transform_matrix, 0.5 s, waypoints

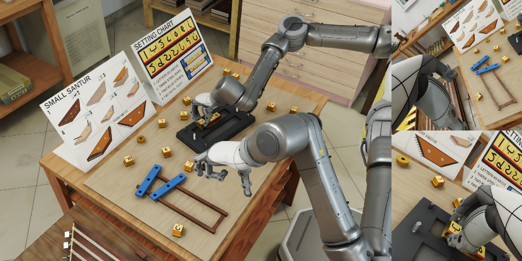R 664 162 890, 0 0 -100, 96 -29 0, 20, tips 16 33 134, 26 69 135, 7 69 135, -11 47 60. L 380 557 1154, 0 0 -100, -100 0 0, 104, tips 9 10 133, 26 -112 135, 6 -113 135, -11 -43 72. Base. Camera 163 1063 1843, 36 -62 -70, -86 -50 0
right matrix: 0.291 0.957 -0.001 0.664 0.957 -0.291 0.001 0.162 0.000 -0.001 -1.000 0.890; gripper: 0.020; thumb: 0.016 0.033 0.134; index: 0.026 0.069 0.135; middle: 0.007 0.069 0.135; ring: -0.011 0.047 0.060
left matrix: 0.000 -1.000 -0.002 0.380 -1.000 0.000 -0.002 0.557 0.002 0.002 -1.000 1.154; gripper: 0.104; thumb: 0.009 0.010 0.133; index: 0.026 -0.112 0.135; middle: 0.006 -0.113 0.135; ring: -0.011 -0.043 0.072
base: 0.000 0.000 0.000

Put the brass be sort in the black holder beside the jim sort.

right matrix: 0.284 0.959 0.004 0.664 0.959 -0.284 0.004 0.162 0.005 0.003 -1.000 0.879; gripper: 0.005; thumb: 0.017 0.053 0.127; index: 0.024 0.059 0.132; middle: 0.006 0.058 0.131; ring: -0.011 0.046 0.060
left matrix: 0.000 -1.000 -0.003 0.380 -1.000 0.000 -0.002 0.557 0.002 0.003 -1.000 1.154
